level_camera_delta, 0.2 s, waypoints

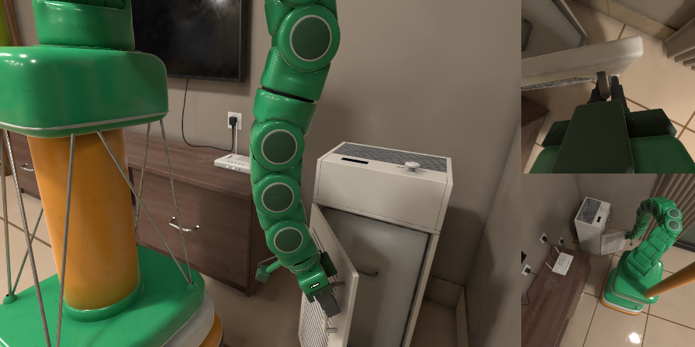R 160 456 495, 50 86 5, 9 1 -100, 14. Camera 855, 1 34 94, 100 -4 0

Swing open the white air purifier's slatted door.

R426497509500530501486
